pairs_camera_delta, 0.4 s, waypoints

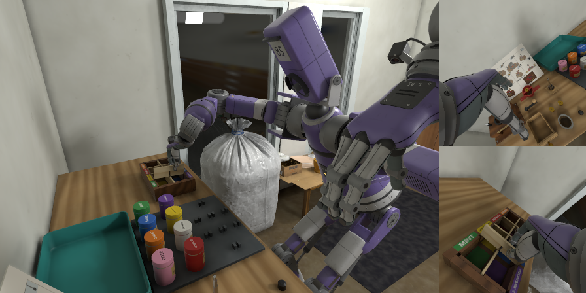R -185 83 1020, -6 94 35, -60 -31 74, 0, tips 16 39 124, 21 55 125, 4 53 125, -12 51 122. L 181 56 311, 3 93 36, 93 -16 34, 96, tips 15 12 123, 21 -106 124, 4 -106 125, -13 -107 122. Base. Camera 528, -3 -93 -36

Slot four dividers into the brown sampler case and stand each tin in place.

R: position x=-1 y=+5 z=+1 rotation rx=+1.7 ry=+0.6 rz=-3.1 grip=-1 thumb thumb_x=+1 thumb_y=+14 thumb_z=-5 index index_x=+0 index_y=-7 index_z=-2 middle middle_x=+0 middle_y=-3 middle_z=-1 ring ring_x=+0 ring_y=-2 ring_z=-1 | base forward=+0 left=+0 turn_left=+0.0
